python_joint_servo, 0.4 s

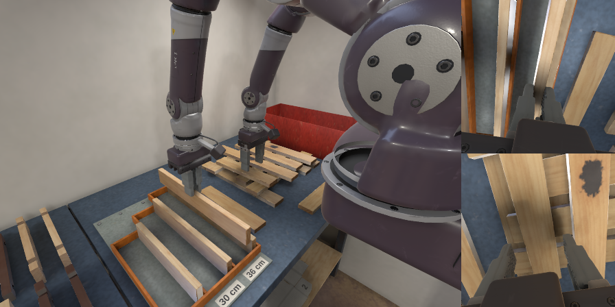R joints -14 55 15 89 1 20 11, 470 -88 79, 1 1 -100, 3 -100 -1, 63. L joints -4 50 12 99 0 17 4, 461 163 106, 1 0 -100, 0 -100 0, 13. Torso joints 860. Base. Camera 31 448 456, 64 -63 -44, -71 -71 -2
right.servo_j([-0.239, 0.962, 0.262, 1.560, 0.011, 0.347, 0.197])
right.gripper.move(0.063)
left.servo_j([-0.067, 0.881, 0.207, 1.735, -0.004, 0.303, 0.073])
left.gripper.move(0.013)
torso.move(0.860)
base.move(0.000, 0.000, 0.000)

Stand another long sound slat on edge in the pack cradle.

right.servo_j([-0.236, 1.045, 0.275, 1.501, 0.007, 0.309, 0.193])
left.servo_j([-0.064, 0.962, 0.226, 1.679, 0.031, 0.261, 0.037])
left.gripper.move(0.000)
